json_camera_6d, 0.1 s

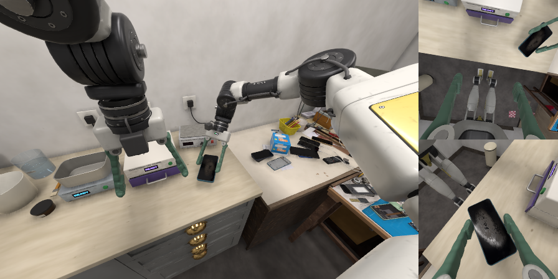R -4 111 606, -30 95 4, -88 -29 37, 76. L -127 90 323, 0 79 62, 93 -23 29, 124. Head -22 38. Camera 549, 0 -79 -61
{"right": {"position": [-0.004, 0.111, 0.606], "rotation": [-0.362, -0.079, -0.929, -0.882, -0.294, 0.368], "gripper": 0.076}, "left": {"position": [-0.127, 0.090, 0.323], "rotation": [-0.374, -0.570, 0.731, 0.928, -0.230, 0.294], "gripper": 0.124}, "head": [-0.383, 0.662]}

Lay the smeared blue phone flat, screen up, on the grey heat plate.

{"right": {"position": [-0.007, 0.072, 0.618], "rotation": [-0.472, -0.122, -0.873, -0.790, -0.382, 0.480], "gripper": 0.067}, "left": {"position": [-0.127, 0.090, 0.323], "rotation": [-0.374, -0.570, 0.732, 0.928, -0.230, 0.295], "gripper": 0.124}, "head": [-0.383, 0.663]}
